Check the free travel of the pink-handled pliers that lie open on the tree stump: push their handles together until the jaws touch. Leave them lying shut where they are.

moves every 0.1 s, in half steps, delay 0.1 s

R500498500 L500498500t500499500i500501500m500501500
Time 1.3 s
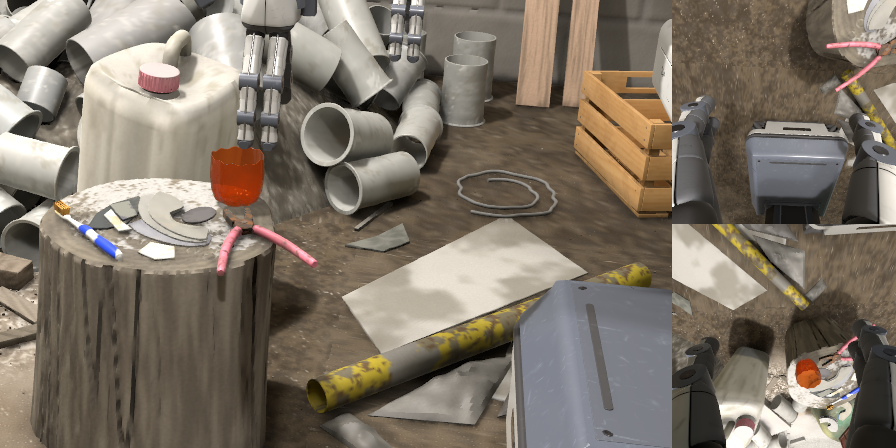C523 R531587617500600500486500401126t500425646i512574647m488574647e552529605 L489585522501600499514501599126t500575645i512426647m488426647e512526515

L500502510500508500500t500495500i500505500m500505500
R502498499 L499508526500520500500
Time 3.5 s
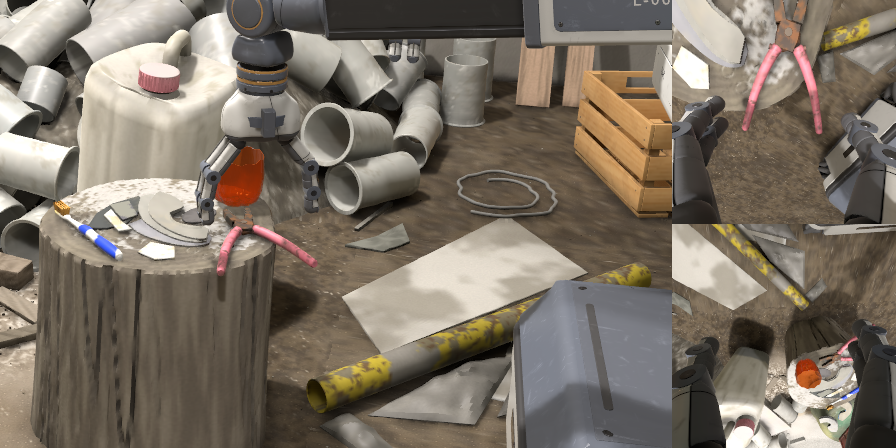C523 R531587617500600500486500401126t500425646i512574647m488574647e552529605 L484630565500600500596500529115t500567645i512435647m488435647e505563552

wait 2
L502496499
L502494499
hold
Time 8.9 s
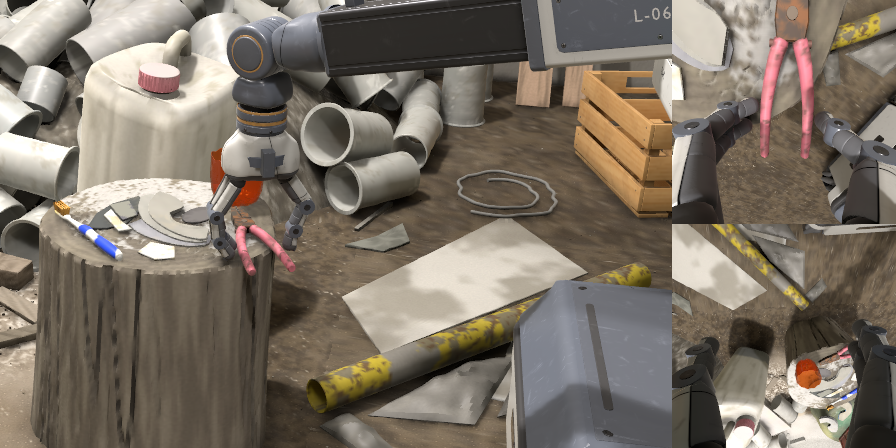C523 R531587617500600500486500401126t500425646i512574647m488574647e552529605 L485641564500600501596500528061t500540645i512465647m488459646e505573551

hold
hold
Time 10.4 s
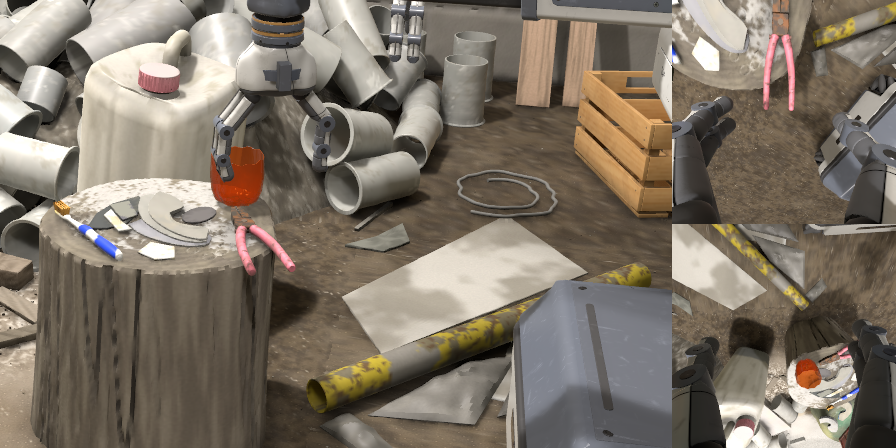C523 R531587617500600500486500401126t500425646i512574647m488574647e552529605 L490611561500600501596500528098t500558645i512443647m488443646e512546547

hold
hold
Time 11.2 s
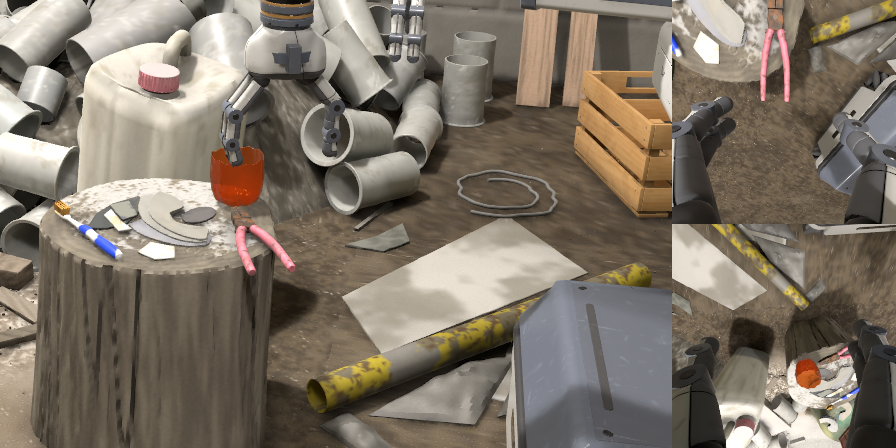C523 R531587617500600500486500401126t500425646i512574647m488574647e552529605 L491609560500600501596500528098t500558645i512443647m488443646e512545547

hold
hold
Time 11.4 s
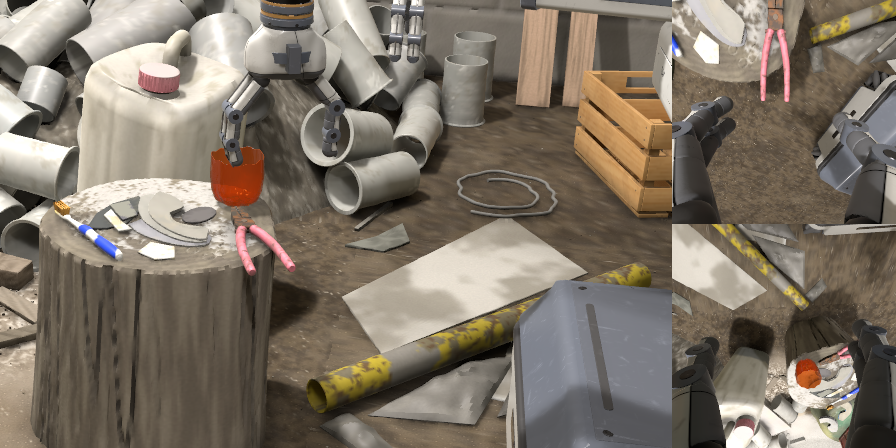C523 R531587617500600500486500401126t500425646i512574647m488574647e552529605 L491609560500600501596500528098t500558645i512443647m488443646e512545547

done
